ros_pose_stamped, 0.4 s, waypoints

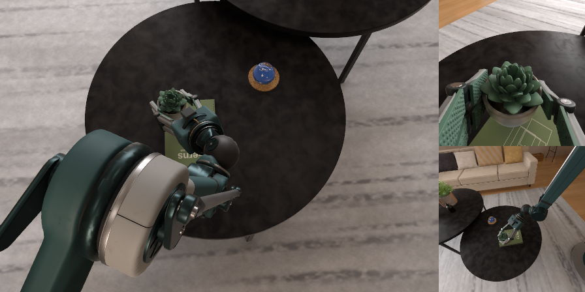R 881 487 452, 20 80 -56, 97 -24 1, 80. Camera 566 30 1575, 26 23 -94, 67 -75 1
pose: {position: {x: 0.8806, y: 0.4875, z: 0.4515}, orientation: {x: -0.694, y: -0.546, z: -0.371, w: 0.288}}
gripper: {position: 0.0798}

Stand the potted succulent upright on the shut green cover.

pose: {position: {x: 0.8716, y: 0.4233, z: 0.4421}, orientation: {x: -0.661, y: -0.585, z: -0.352, w: 0.311}}
gripper: {position: 0.0664}
